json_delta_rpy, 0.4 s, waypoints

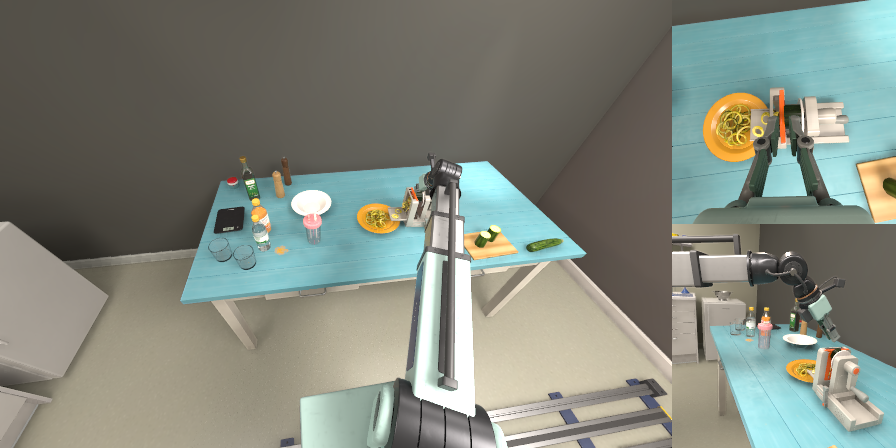R 779 -300 204, 64 -8 -76, -12 -99 0, 13. Base. Camera 35 158 810, 70 -10 -71, -15 -99 0

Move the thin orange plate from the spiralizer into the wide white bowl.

{"arm": {"position": {"x": 1.8, "y": 0.4, "z": -33.7}}}
